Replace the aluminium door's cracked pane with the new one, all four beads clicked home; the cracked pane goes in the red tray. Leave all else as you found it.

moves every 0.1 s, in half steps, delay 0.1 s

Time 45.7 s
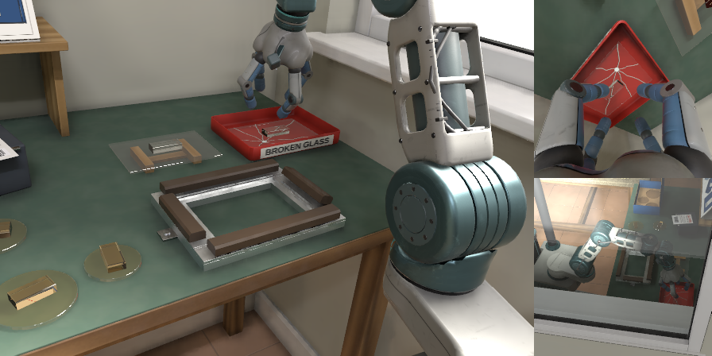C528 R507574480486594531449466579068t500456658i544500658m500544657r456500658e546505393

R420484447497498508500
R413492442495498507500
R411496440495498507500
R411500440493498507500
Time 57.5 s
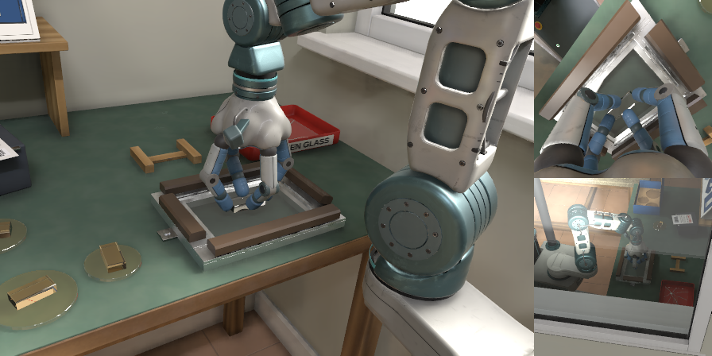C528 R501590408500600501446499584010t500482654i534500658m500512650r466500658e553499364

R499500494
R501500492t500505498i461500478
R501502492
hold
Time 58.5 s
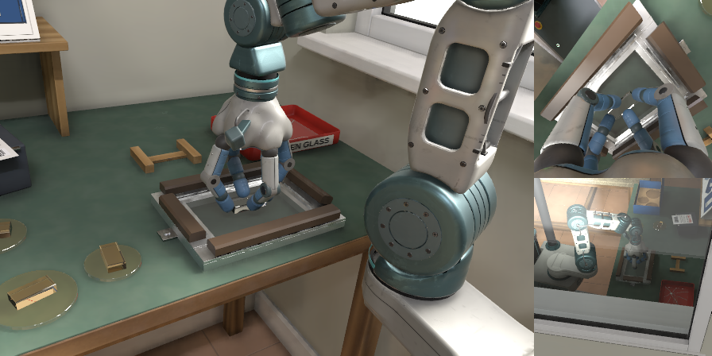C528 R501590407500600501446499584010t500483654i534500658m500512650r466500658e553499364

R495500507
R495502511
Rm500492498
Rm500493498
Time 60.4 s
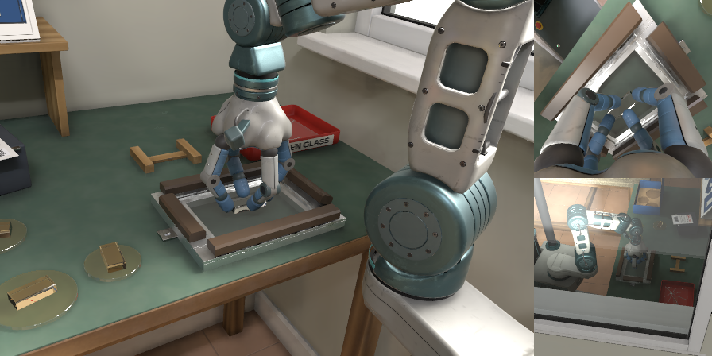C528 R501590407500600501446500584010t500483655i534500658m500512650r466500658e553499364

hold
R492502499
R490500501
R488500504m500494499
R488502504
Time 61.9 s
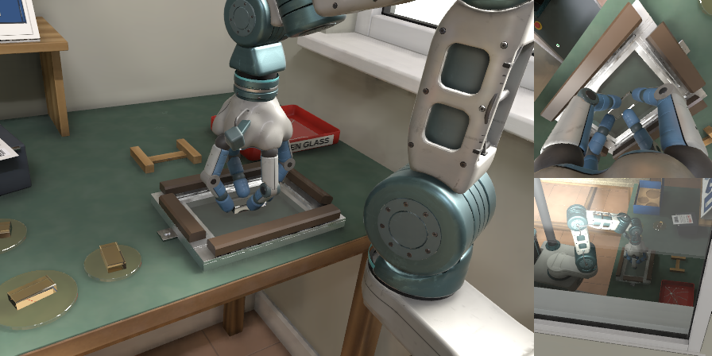C528 R501590407500600501446499584010t500483654i533500658m500513651r466500658e553499363

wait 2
R499502496t500502499i479500491m500497499r522500491
R500502502t500501500i499500500m500500501r499500500
R501500504t500498500i502500500m500502500r498500500
R500498502t500496500i504500500m500505501r496500500
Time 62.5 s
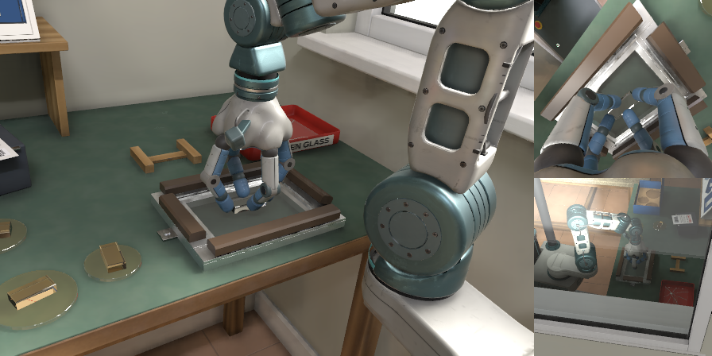C528 R501590407500600501446500584011t500482655i535500659m500513651r465500659e553499364

Rt500484501i509500499m500516503r491500499
Rt500476502i515500499m500528506r485500499
R502500502i509500499r491500499
Rt500489501i501500499m500516503r499500499
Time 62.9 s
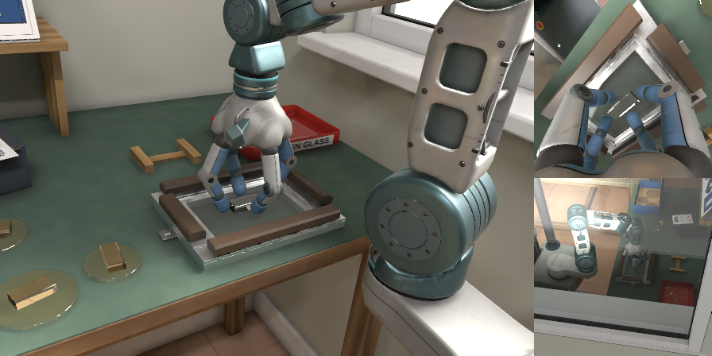C528 R501590408500600500445500584049t500463656i546500658m500532655r454500658e553499364

Rr504500500
Rm500504501
R498500498r502500500
R498494498
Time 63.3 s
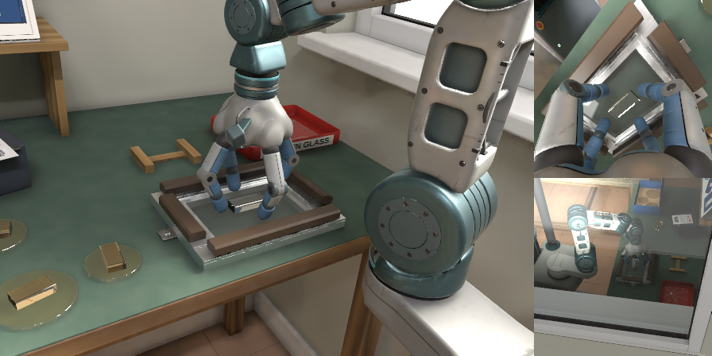C528 R502590408500600500446500584067t500457657i545500657m500543657r456500658e553499364

R500486500
R502472500505500505500
R502460500512500512500
R502454498517500520500
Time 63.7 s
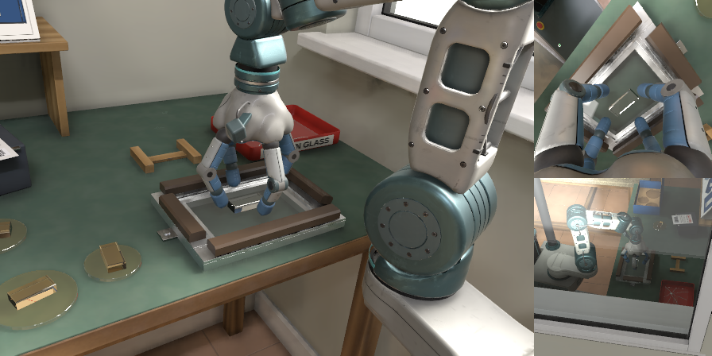C528 R501587408499600501446498584067t500457657i545500657m500543657r456500658e555499363

R502454498520500525500
R502464498517500522500
hold
R500496500
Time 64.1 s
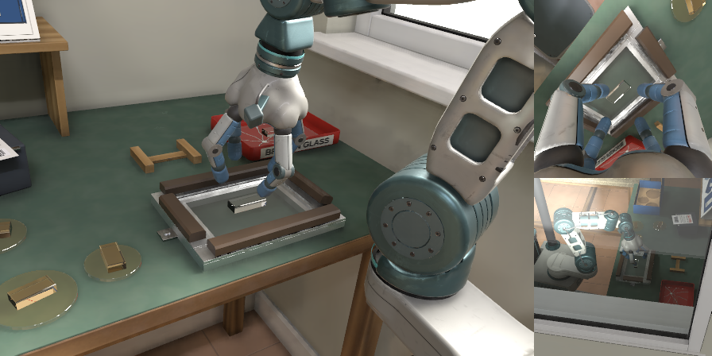C528 R502577408482597515447478582067t500457657i545500657m500543657r456500657e568502353

hold
hold
Rm500501500r499500500
Rt500492502i512500503m500508502r488500503
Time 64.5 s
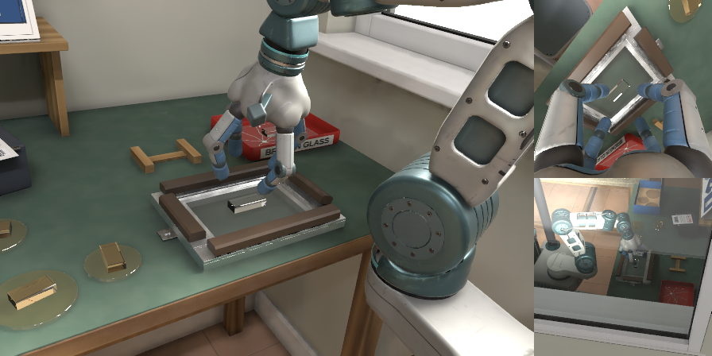C528 R502577408482597515448478582067t500457657i545500657m500543657r456500657e568502353

Rt500476505i539500502m500524505r466500503
Rt500461503i559500493m500537503r436500490
Rt500462498i566500479m500541498r438500483
Rt500474495i545500479m500529495r459500484
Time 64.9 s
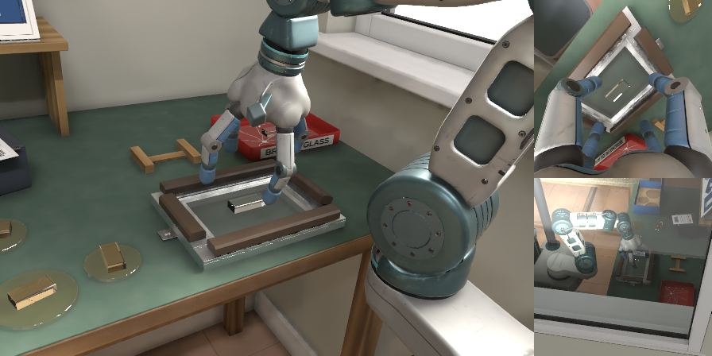C528 R502577408483597514448478582126t500425662i589500658m500571662r411500658e568502353

Ri522500486m500516496r481500488
Ri509500492r489500491
hold
Rt500506500m500494500r494500495
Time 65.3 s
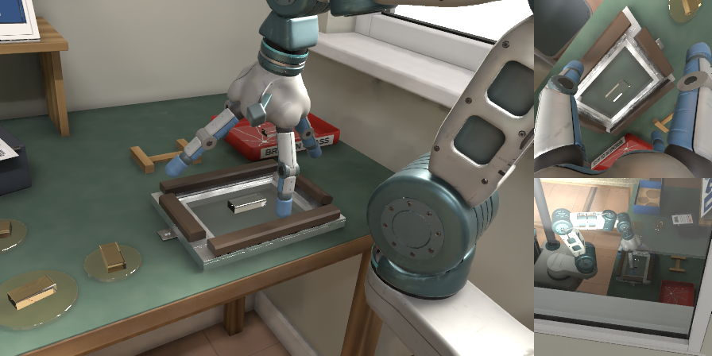C528 R502577408483597514448478582160t500407657i621500640m500593658r382500643e568502353

R498500502t500513500i501500499m500488500
R497500505t500512500m500488500
R495500507t500512500m500489500
R495500509502500500500t500512500m500489500
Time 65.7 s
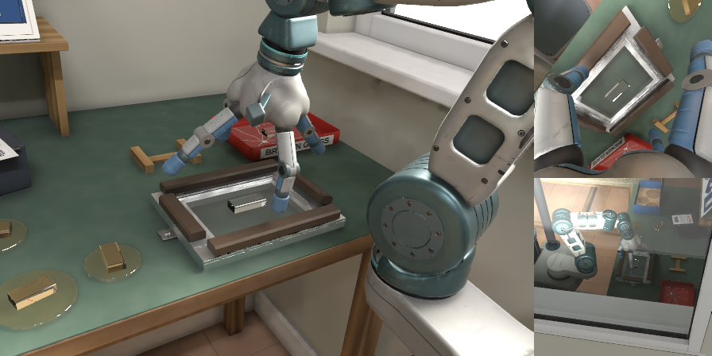C528 R501577408483597514447478582142t500420657i624500638m500582658r376500638e567501353

R495500509t500512500m500489500
R493500509t500512500m500489500
R493500511t500512500m500489500
R492502513t500512500m500489500
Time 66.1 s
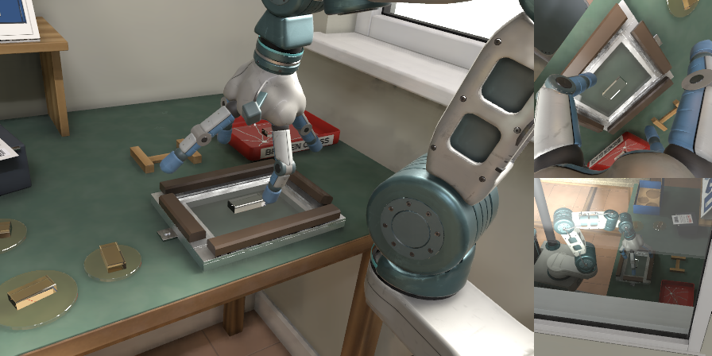C528 R500577410483597515448478582114t500435658i624500638m500569658r376500638e565501355

R490500516t500512500m500489500
R490502518t500512500m500489500
R490502518t500512500m500489500
R489502520t500512500m500488500
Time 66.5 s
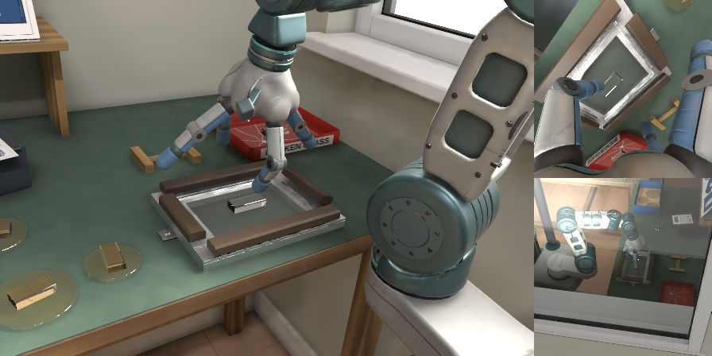C528 R498578413483597515447478582086t500450658i624500638m500556658r376500638e562500357

R487502522500502498500t500512500m500488500
R487502522t500512500m500487500
R487502520500500498500t500512500m500487500
R487502520t500505500m500487500
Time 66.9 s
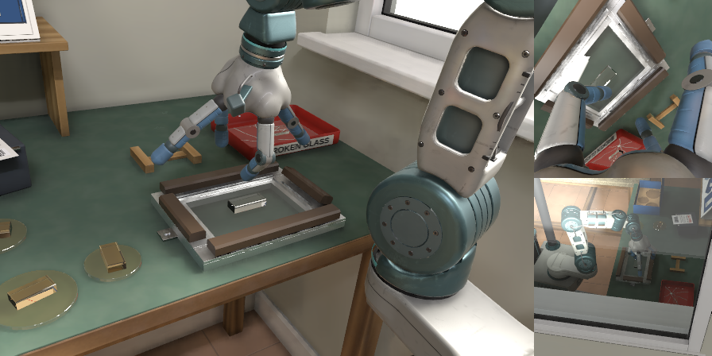C528 R495578418484598515448479583057t500466658i624500638m500542658r376500638e557499361

R487504520498500498500m500494499
R488504518t500507498i499500501m500490497r501500501
R490504518497500496500t500503500i500500501m500495500r500500499
R492506515t500506498i499500502m500490497r501500501
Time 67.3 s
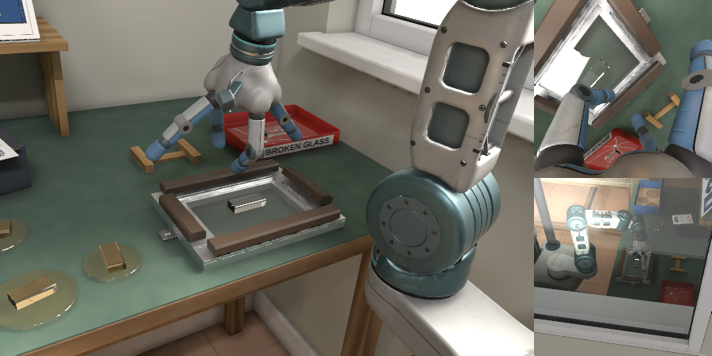C528 R493579422485598513447481583038t500473657i624500638m500530657r376500639e553499365

R492506513497500496500t500498501i501500500m500499501r499500499
R492506511497500496500
R493506509495500497500
R495508507495500497500
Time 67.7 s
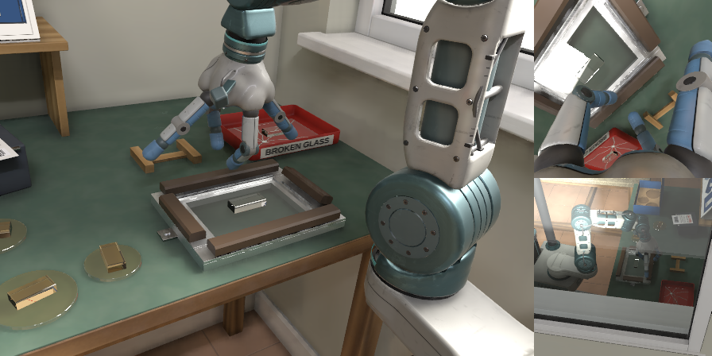C528 R491580424488599511447484583035t500472657i624500638m500527657r376500638e549499369

R499508504495500495500
R498508502
R498506502498500498500
hold
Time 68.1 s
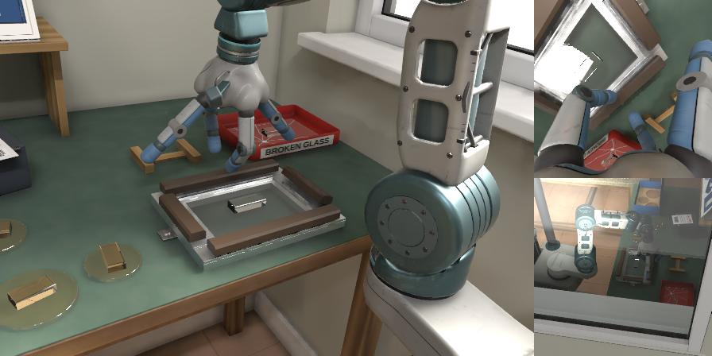C528 R490582425491599508446488584036t500472658i624500638m500528657r376500638e546500371

hold
hold
R500514500493500491500
R500528502483500482500
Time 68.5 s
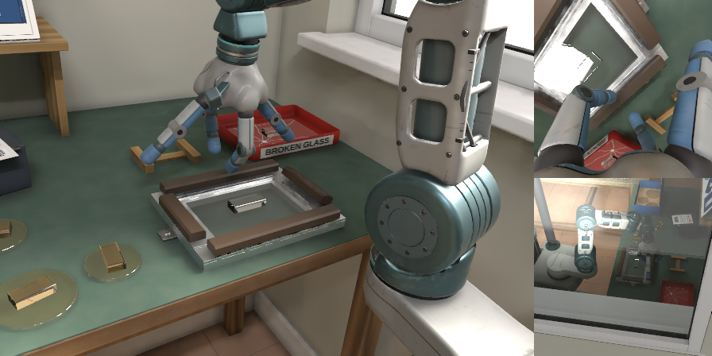C528 R490582425492599507446489584036t500472658i624500638m500528657r376500638e545500372

R498532502486500486500
R500526500
R502520498
R500516500
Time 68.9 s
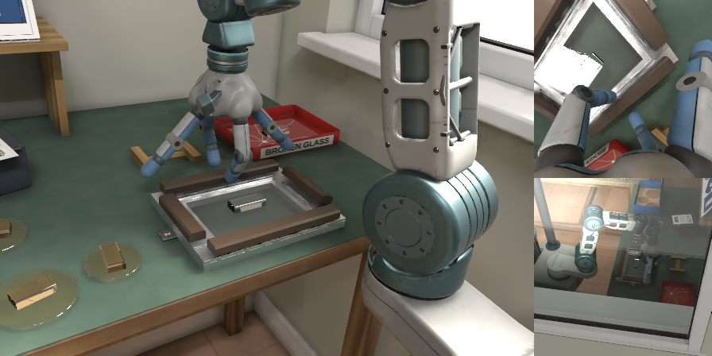C528 R491588425500600500446500584036t500472658i624500638m500528657r376500638e540501377

hold
R500502500
hold
R500500500500500498500
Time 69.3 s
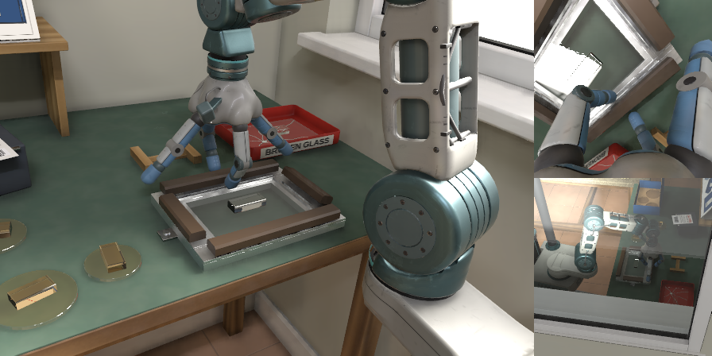C528 R490590425500600500446500584036t500472658i624500638m500528657r376500638e539501377

hold
hold
hold
Rt500512500m500489500
Rt500504498m500495498r501500501
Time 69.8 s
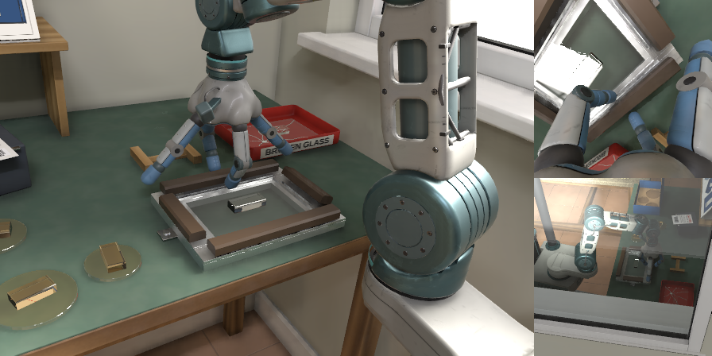C528 R490590425500600500446500584036t500472658i624500638m500527657r376500638e539501377

Rt500504500m500496500
Rt500505500m500495500
Rt500503501m500497501
Rt500505500m500496500
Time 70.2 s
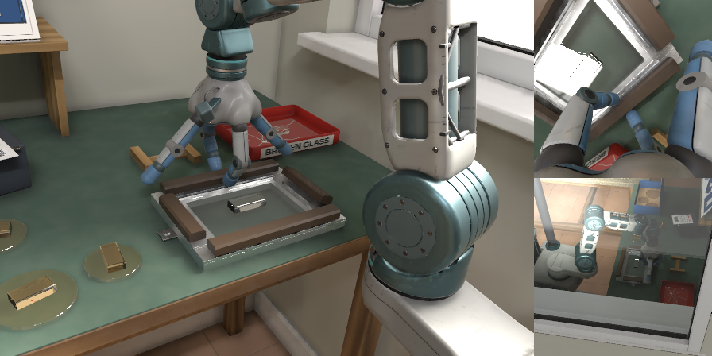C528 R490589425500600500446500584023t500479658i624500638m500521657r376500638e539501377

Rt500504497i499500501m500493496
Rt500509495i496500504m500485492r504500503
Rt500513492i493500506m500478487r507500506
Ri492500506m500480488
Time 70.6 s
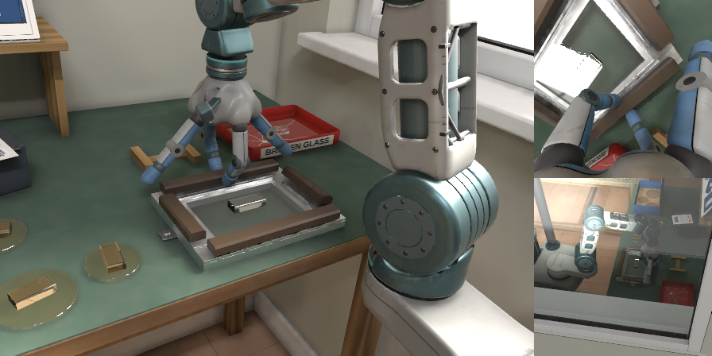C528 R490590425500600500446500584019t500481657i622500640m500519657r379500640e539501377

Ri493500505m500480489r507500505
Rt500513494i493500505r507500505
Ri493500505r507500505
Ri493500505r507500505
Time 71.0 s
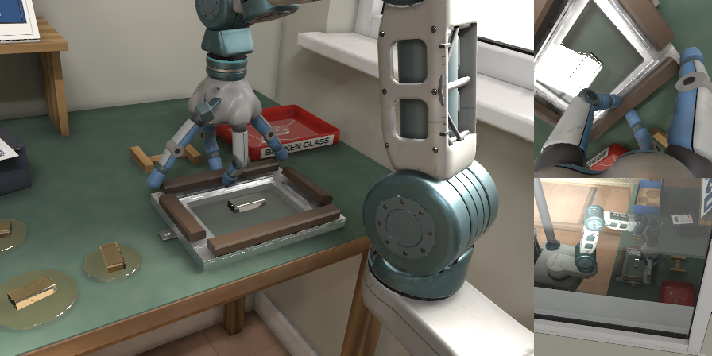C528 R490590425500600500446500584018t500482656i613500647m500519657r387500647e539501377

Ri493500505r507500505
Ri493500504r507500504
R503496495
R507492491
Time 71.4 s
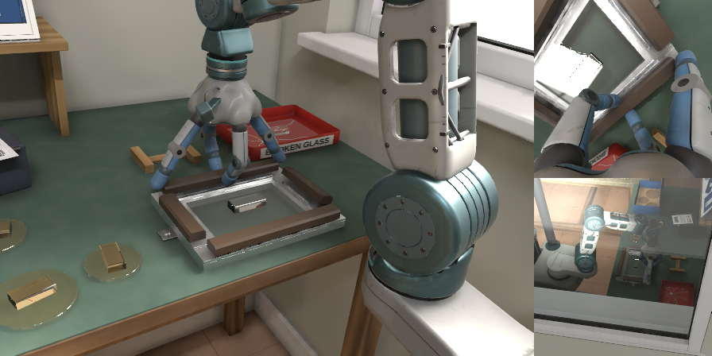C528 R491589425500600500446500584018t500482657i610500649m500519657r390500649e539501377

R510494484i493500504r507500504
R510498482
R506500487
hold
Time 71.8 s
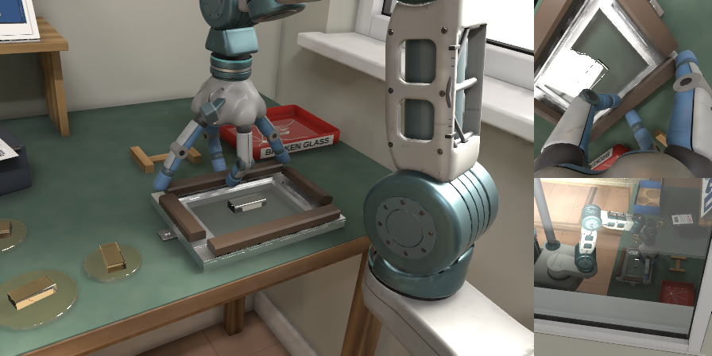C528 R492589422500600500446500584018t500482657i610500649m500519657r390500649e542501375

hold
hold
R500504500
R502508500
R502510500
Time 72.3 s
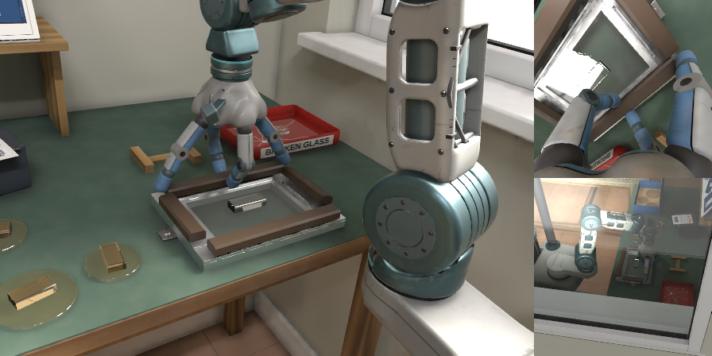C528 R492589422500600500446500584018t500482657i610500649m500519657r390500649e541501375

R500508500
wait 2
Rt500510495i495500503m500485492r505500503
Rt500503499i498500501m500495498r502500501
Rt500499500i499500500m500501500r501500500
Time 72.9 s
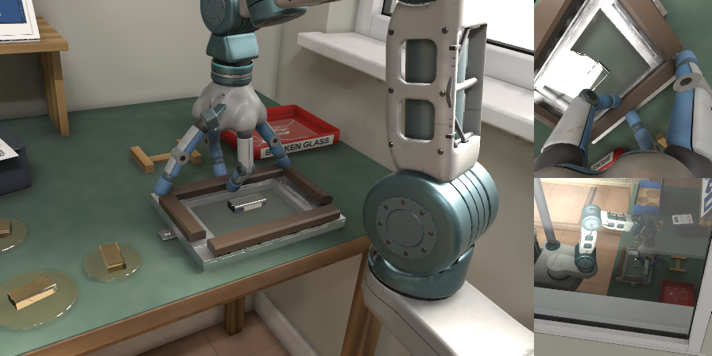C528 R493590422500600500446500584019t500481657i610500649m500519657r390500649e541501375

Rt500497500i499500500m500503500r501500500
Rt500495500i499500501m500505500
Rt500492500i503500498m500508500r497500498
Ri510500493m500509501r489500493
Rt500494500i513500490m500509501r487500491
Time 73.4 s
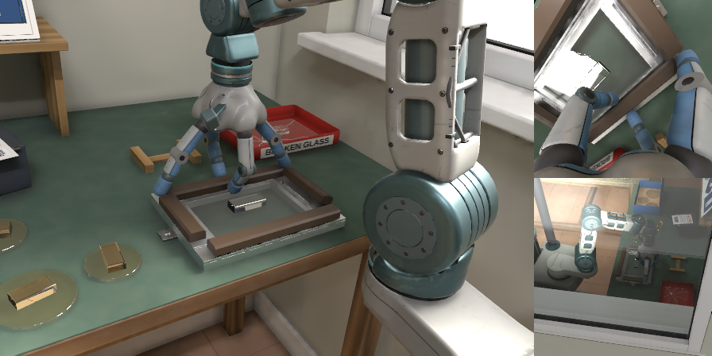C528 R493590422500600500446500584031t500474657i612500647m500525656r388500647e541501375

Ri509500493m500507501
Rt500498501i505500496m500501501
Rm500498500
Ri501500499m500497500r499500499
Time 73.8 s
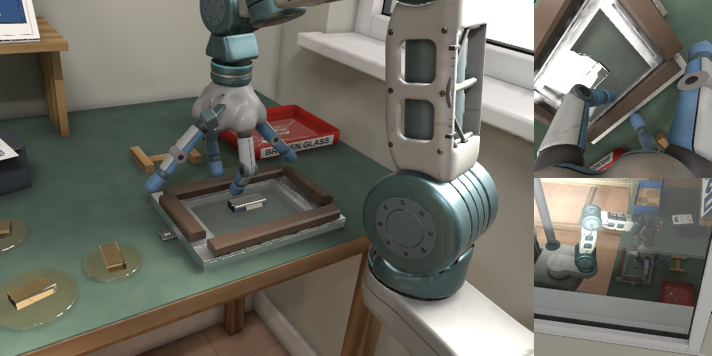C528 R493590422500600500446500584041t500471657i623500639m500531658r377500639e541501375

hold
hold
R500490500m500499500
R500478502t500500501
R490472516t500501500
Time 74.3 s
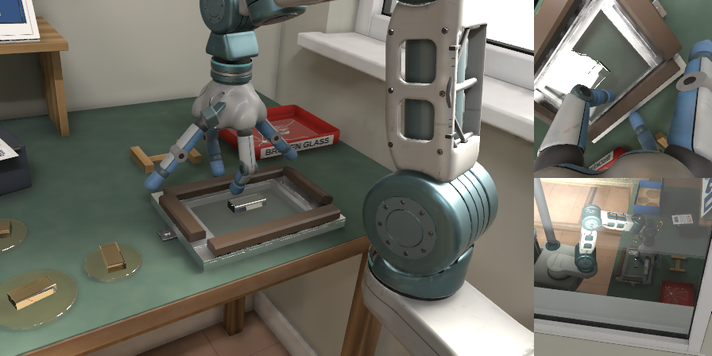C528 R493588422500600500446500584039t500470658i624500638m500528657r376500639e542500374

R482476529
R480492531t500501499
R485506522
R493516511
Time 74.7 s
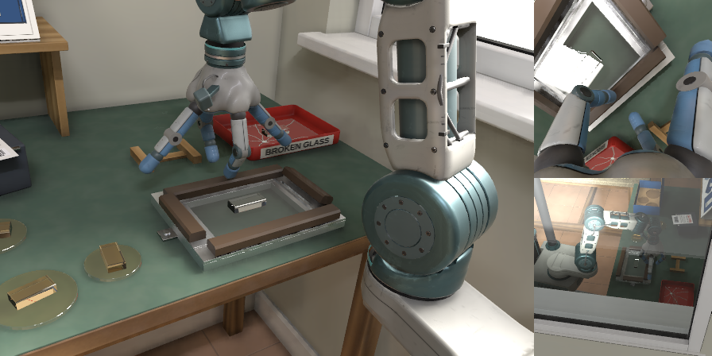C528 R489586427501600500446501584037t500472657i624500638m500528657r376500639e538502378

R499518504
R500518502
R500522502t500499501
R498522502t500499502
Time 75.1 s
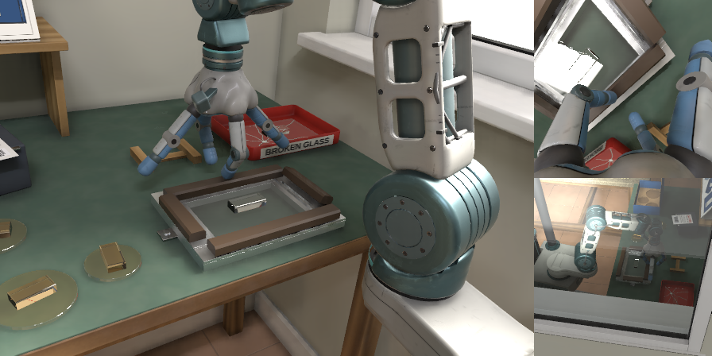C528 R489587427501600499446501584036t500473656i624500638m500528657r376500639e537502379

R499522504
Rt500497503
Rt500497503
Rt500497503
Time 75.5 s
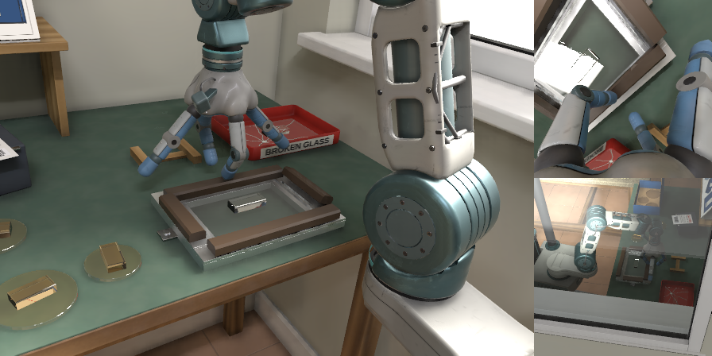C528 R489587427501600499446502584035t500474656i624500638m500528657r376500639e537502379

R498516502t500496503
R498508502t500496503
R498496502507500505500t500496503
R500482500512500510500t500496503
R503466495516500516500
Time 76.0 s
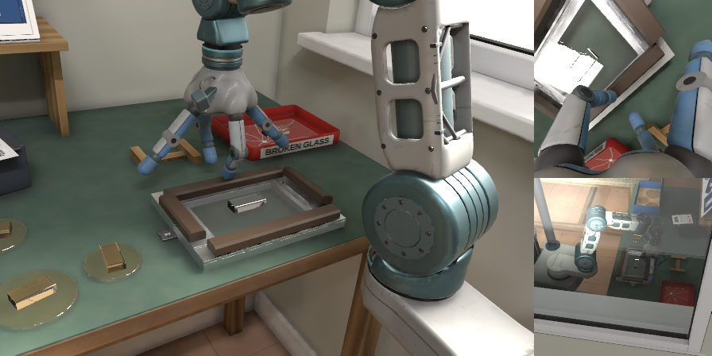C528 R489586428499600500446499584038t500471659i624500638m500528657r376500639e539502377

R509456491523500523500t500501499
R514456482526500527500t500503498
R520456471526500527500
R528458456519500520500t500501499
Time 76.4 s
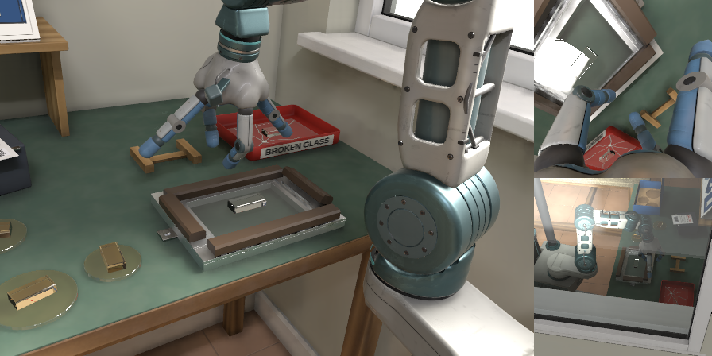C528 R490578425483597516448477582037t500471658i624500638m500528657r376500639e554499364

R539464436
R548476423498500502500e579520442
R554488414494500501500
R558500411492500499500
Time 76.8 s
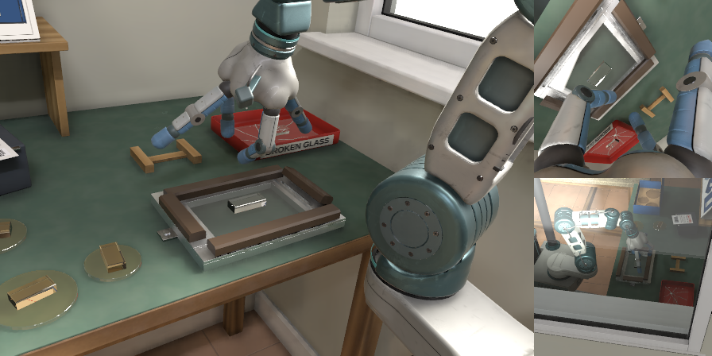C528 R499571412476595522450468581037t500472658i624500638m500528657r376500639e572503350

R556512409492498499500
R547524421489498493500
R538534438484500486500
R524540458481500480500
